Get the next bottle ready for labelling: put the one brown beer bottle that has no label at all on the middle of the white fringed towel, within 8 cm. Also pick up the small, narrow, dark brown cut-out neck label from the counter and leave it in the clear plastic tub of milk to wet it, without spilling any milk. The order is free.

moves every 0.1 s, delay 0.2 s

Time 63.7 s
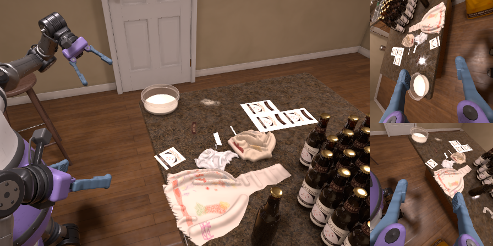C538 R448620355532562572592498460100e426651269 L426622472566567468431538438100e346636534

hold
R506501500500502500500
R515503499500504500500
R525506497500507500500
R533508497501510499500
R541509496501512499500
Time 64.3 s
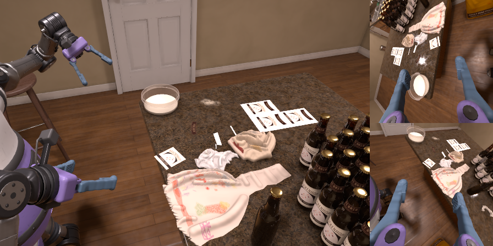C538 R453621354535562570590498457100e426651269 L426622472566567468431538438100e346636534

R547510496501514499500
R551511495501516499500
R552511495501516499500e508504508
R552511495501516499500
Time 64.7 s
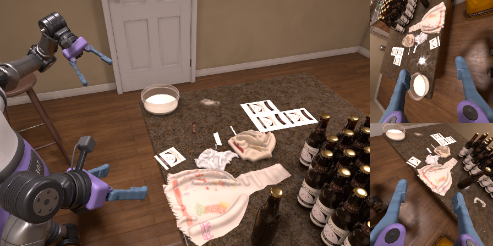C538 R472625353548561563580498440100e425652269 L426622472566567468431538438100e346636534

R553511495501517499500
R552511495501517499500
R552512495501516499500
R551513496501516498500
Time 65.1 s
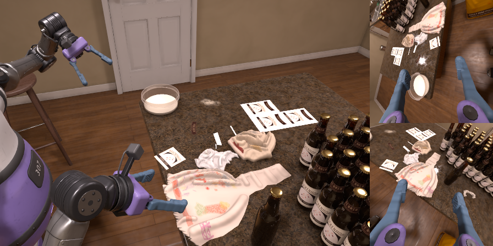C538 R495630351562560550563499423100e430653273 L426622472566567468431538438100e346636534

R551513497501516498500
R550515498502516499500
R550516499502516499500e516508529
R544516500501512498500
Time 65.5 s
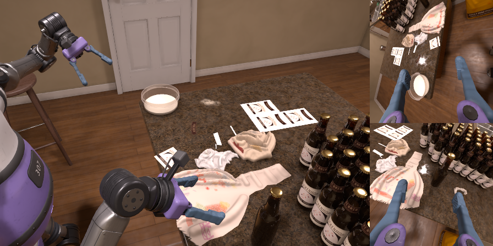C538 R518636349573559535543499410100e437655282 L426622472567567468431538438100e346636534

R536515503500507498500
R526513503500504499500
R517510504
R510506503
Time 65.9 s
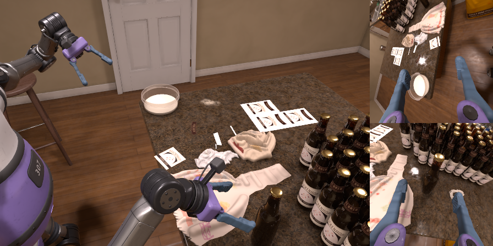C538 R536644350578558524529500404100e442657292 L426622472566567468431538438100e346636534

R505503501
hold
hold
R501501501
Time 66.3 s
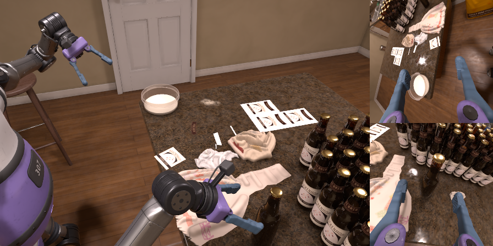C538 R540646351579557523529500404100e444658295 L426622472566567468431538438100e346636534

R509510503
R519521506
R529530509
R534533510
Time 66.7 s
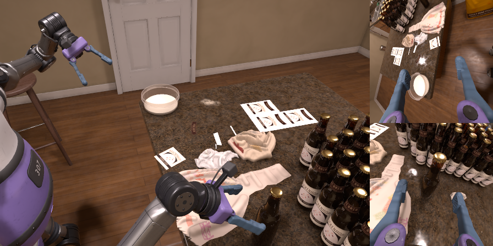C538 R542649352578557523529500404100e444658296 L426622472567567468431538438100e346636534

R532529509
R527521507
R519514506
R512509504
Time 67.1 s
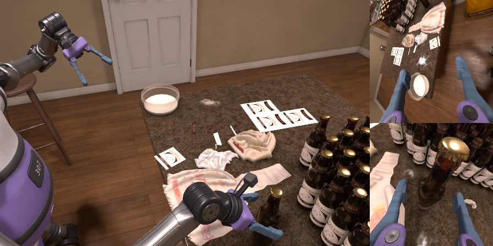C538 R556662356578558524529500404100e447659305 L426622472566567468431538438100e346636534

R506504501
hold
R500500500
R500500500500500500460
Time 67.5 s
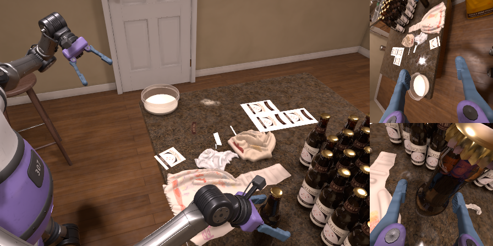C538 R561666357578557523529500404100e449658310 L426622472566567468431538438100e346636534

R500500500500500500460
R500500500500500500460
hold
R500500500500500500460
R500500500500500500460
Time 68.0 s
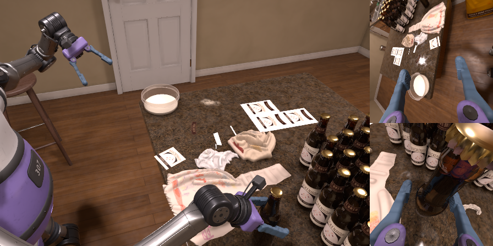C538 R561666357579557523529500404060e449658310 L426622472566567468431538438100e346636534

R500500500500500500490
R500500500500500500490
R500499500500500500490
R500493500
R500486500
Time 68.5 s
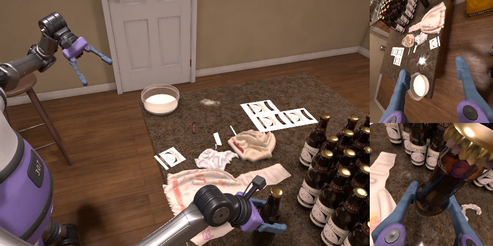C538 R561666357579557524529500404057e449658310 L426622472566567468431538438100e346636534

R500475501
R499472500
R499480500
hold
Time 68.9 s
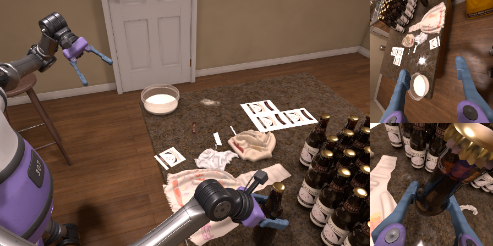C538 R561660357578557523529500404057e450656310 L426622472566567468431538438100e346636534

hold
hold
hold
hold
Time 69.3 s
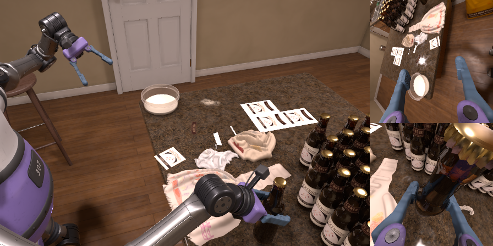C538 R561657357579557523529500404057e451654310 L426622472566567468431538438100e346636534

hold
R499497501
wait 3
R494499507500498500500
R488498515500497500500
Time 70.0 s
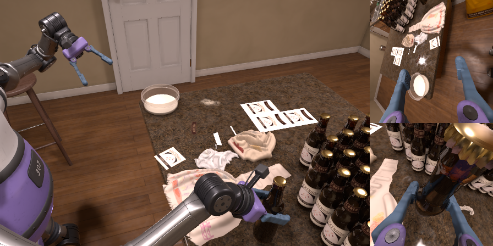C538 R561656358579557524529500404057e451654310 L426622472566567468431538438100e346636534

R483498522500496500500
R480499527500495500500
R478499532500494500500
R475498536500493500500e498509509
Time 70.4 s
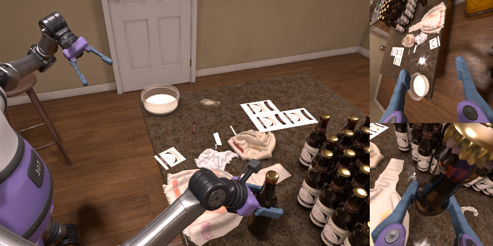C538 R555656365577557528534500406057e450656310 L426622472566567468431538438100e346636534

R473498538500492500500e498510511
R473498538500492500500
R474499537500493500500
R474501536500493501500
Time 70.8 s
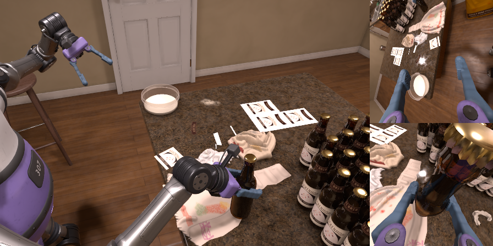C538 R544656381574557536544500410057e449660314 L426622472566567468431538438100e346636534

R478506529500494500500
R485512521500496500500
R492516511
R497516504
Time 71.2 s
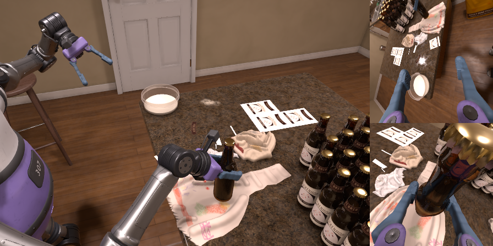C538 R534659395570557542552500414057e448664318 L426622473566567468431538438100e346636534

R498512501
R499506500
R499501500
hold
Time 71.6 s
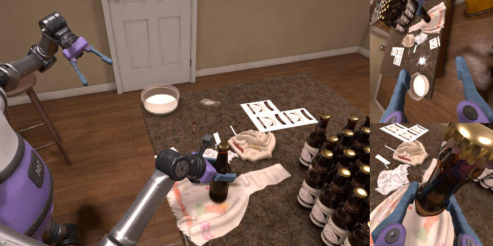C538 R533665397570557543552500415057e446666318 L426622472566567468431538438100e346636534

hold
R500501500500500500540
R500501500500500500540
R500501500500500500540
R500501500500500500540
R500501500500500500524
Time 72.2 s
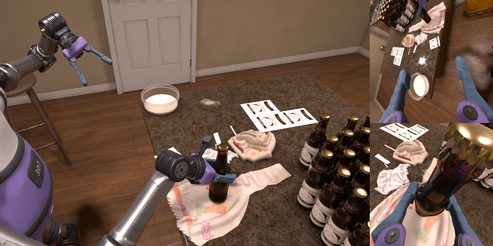C538 R533665397570557543552500415065e446666318 L426622472566567468431538438100e346636534

hold
R495496497
R488490492
R478483486
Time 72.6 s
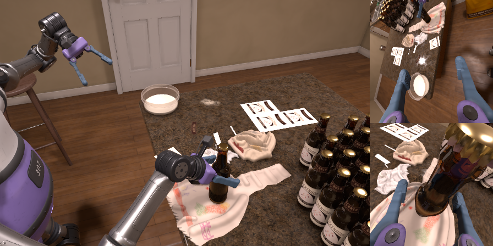C538 R533665397570557543552500415100e446666318 L426622472566567468431538438100e346636534

R469476481
R464472479
R463470477
R463470477
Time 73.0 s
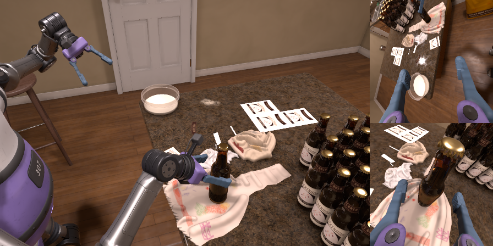C538 R522656390570557543552500415100e444666309 L426622472566567468431538438100e346636534

R463470478
R466473480
R472478483
R482486489
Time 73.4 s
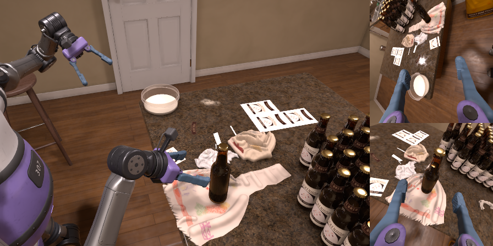C538 R505643380570557543552500415100e442663299 L426622472566567468431538438100e346636534

R492494495e500499500
hold
hold
hold
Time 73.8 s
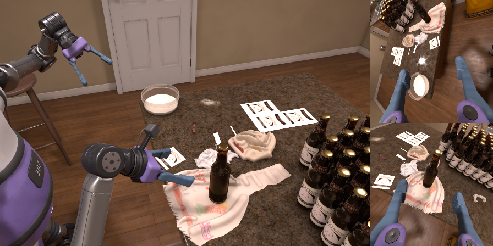C538 R499638376570557543552500415100e442662297 L426622472566567468431538438100e346636534

hold
hold
R501500500
hold
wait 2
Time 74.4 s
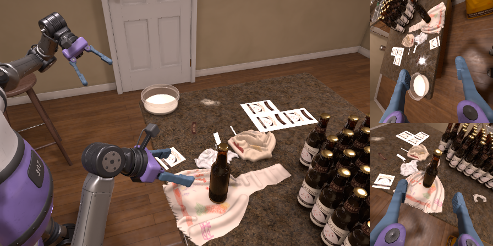C538 R499638376570557543552500415100e442662298 L426622472566567468431538438100e346636534

L507505501499497500500
L515511503497495500500
L522517504496492501500
L528520505495490501500
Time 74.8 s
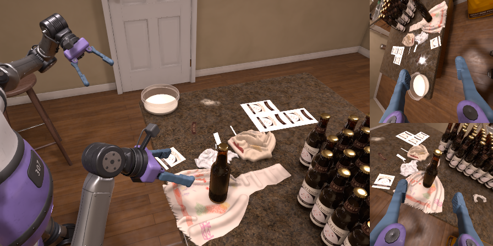C538 R499638376570557543552500415100e442662298 L428624473567567469433538436100e346637534

L533524505494488500500
L537528506493486501500
L540529507493485501500
L540529507493485501460
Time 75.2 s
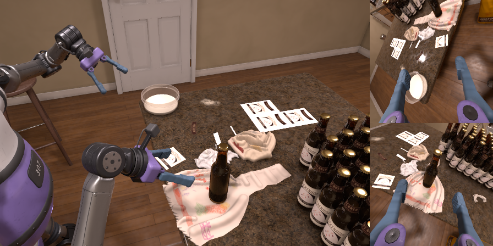C538 R499638376570557543552500415100e442662298 L442634475571565474444530423100e351642532

L539530507493485500460
L539530506493485500460
L539530506492485500460
L539530506493485501462
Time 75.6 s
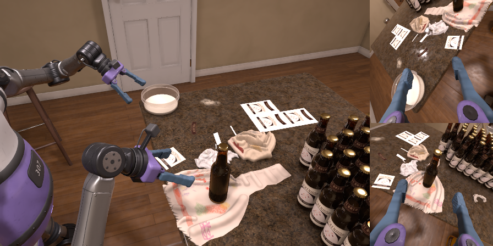C538 R499638376570557543552500415100e442662298 L459647478575564483462520410076e360652527

L539530505493485501500
L539529505493485500500
L539530504493485500500
L537530503493486501500
